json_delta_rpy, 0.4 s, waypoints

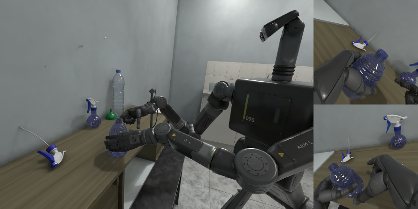R 507 -373 101, 59 60 -55, 71 -70 0, 72, tips 15 -13 123, 16 105 124, 6 43 74, -10 40 67, -21 39 60. L 569 -317 73, 24 -90 -37, -97 -26 0, 74, tips 15 -1 124, 21 -89 125, 4 -92 125, -12 -95 122, -28 -91 108. Camera 711 301 385, -46 -86 -24, -89 45 7

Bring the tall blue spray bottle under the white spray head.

{"right": {"position": {"x": -0.2, "y": 0.1, "z": 0.1}, "thumb": {"thumb_x": 0.1, "thumb_y": -0.1, "thumb_z": 0.3}, "index": {"index_x": 0.5, "index_y": 1.5, "index_z": -0.2}, "middle": {"middle_x": 0.0, "middle_y": 0.0, "middle_z": -0.1}, "ring": {"ring_x": 0.0, "ring_y": 0.3, "ring_z": -0.2}, "little": {"little_x": 0.1, "little_y": -0.2, "little_z": 0.5}}, "left": {"position": {"x": -0.2, "y": 0.0, "z": 0.1}, "grip": 0.54, "thumb": {"thumb_x": 2.2, "thumb_y": -45.0, "thumb_z": -6.8}, "index": {"index_x": -0.9, "index_y": 22.5, "index_z": -1.7}, "middle": {"middle_x": -0.1, "middle_y": 13.4, "middle_z": -1.9}, "ring": {"ring_x": -0.1, "ring_y": 7.0, "ring_z": 0.5}, "little": {"little_x": 0.8, "little_y": 6.1, "little_z": 1.8}}}
